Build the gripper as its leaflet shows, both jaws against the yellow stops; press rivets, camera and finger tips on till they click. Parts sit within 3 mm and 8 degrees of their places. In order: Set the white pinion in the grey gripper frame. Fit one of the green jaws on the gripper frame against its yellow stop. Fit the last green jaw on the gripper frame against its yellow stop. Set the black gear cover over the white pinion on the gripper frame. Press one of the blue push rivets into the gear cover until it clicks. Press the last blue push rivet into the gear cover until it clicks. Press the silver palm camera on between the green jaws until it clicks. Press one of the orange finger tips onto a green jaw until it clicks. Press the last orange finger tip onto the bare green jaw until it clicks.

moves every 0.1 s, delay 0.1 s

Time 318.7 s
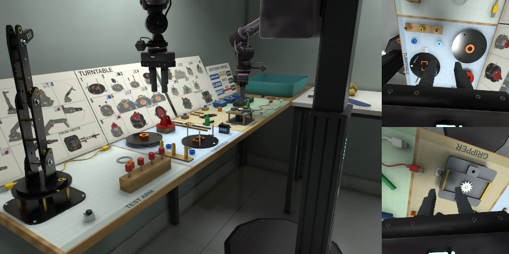C518 R560571599500600500489500401036e608473647 L472542498500600500416500554034e494449432

R517499547500486500500
R516499547500486500500
R516499547500486500500
R517499546500485501500
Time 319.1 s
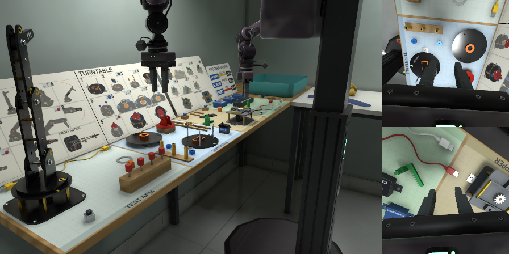C518 R567571617500600500508500400036e627466647 L473542498500600500416500554034e494449433

R516500544500486501500
R515502540501488500500
R511507529501491500500
R505512514500495500500
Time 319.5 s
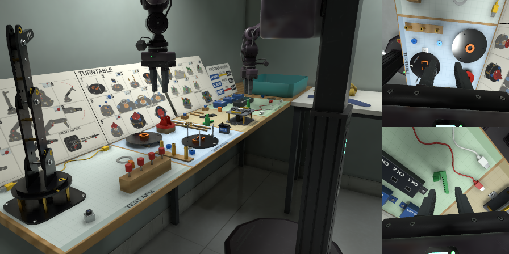C518 R573573637500600500528500404036e636463645 L473542498500600500416500554034e494449433

R501511503
hold
hold
hold
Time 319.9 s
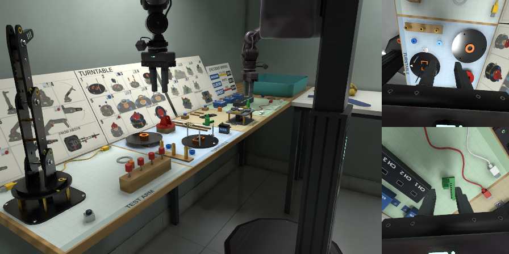C518 R573576638500600500530500405036e635464645 L472542498500600500416501554034e494449433

hold
hold
R501508500e492501502
R501516499
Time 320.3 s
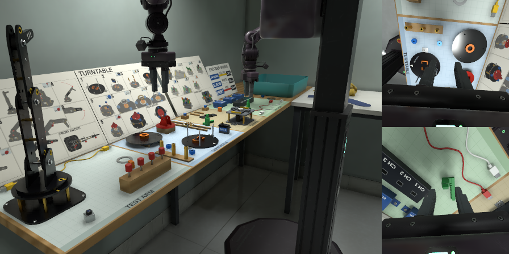C518 R574576638500600500530500405036e634464646 L473542498500600500416500554034e494449433

R500521499
R502524499
R501521500
R501516500
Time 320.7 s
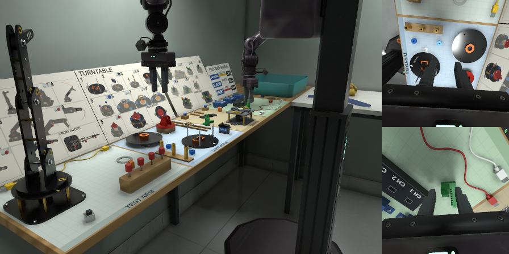C518 R574586638500600500530500405036e629467646 L472542498500600500416500554034e494449433

R501508499
R501502499
hold
hold
R501499499501501500464
